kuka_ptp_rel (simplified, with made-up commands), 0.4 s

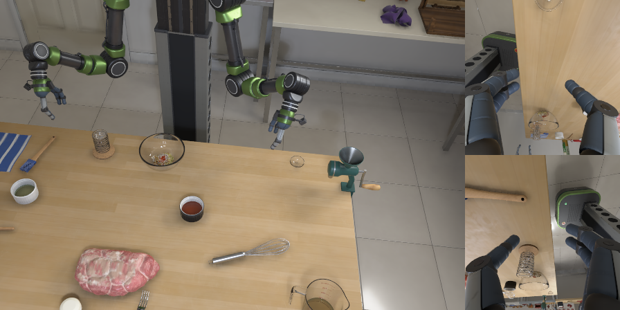R joints 44 4 123 37 -100 157, 411 -411 132, 0 26 -97, -100 0 0, 74, tips 0 -46 145, 12 44 146, -12 45 147. L joints 50 11 117 38 -102 158, 419 473 150, 3 -27 -96, 100 9 0, 73, tips 0 46 146, 12 -44 146, -12 -45 147. Torso joints 714. Base. Camera 1695 442 1412, -67 -7 -74, -15 99 5

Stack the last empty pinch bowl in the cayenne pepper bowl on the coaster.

R: GRIP(74.1)
L: PTP_REL {A1 5.77, A2 1.05, A3 -11.76, A4 -3.25, A5 11.82, A6 -2.32}
L: GRIP(73.7)
